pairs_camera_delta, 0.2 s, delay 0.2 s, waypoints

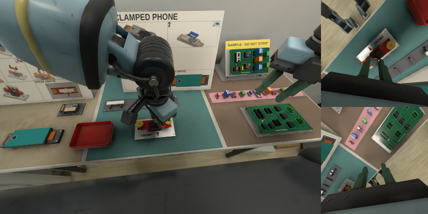R 298 -38 300, 0 56 83, 84 45 -31, 38. L -11 41 370, 0 55 83, -62 -65 43, 24. Base. Camera 406, 0 -56 -83

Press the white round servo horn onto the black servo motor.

R: position x=+0 y=+0 z=-1 rotation rx=-0.1 ry=+0.3 rz=-0.1 | L: position x=-3 y=+5 z=+7 rotation rx=-0.5 ry=+3.1 rz=+4.6 grip=-24 | base forward=+0 left=-1 turn_left=+0.0
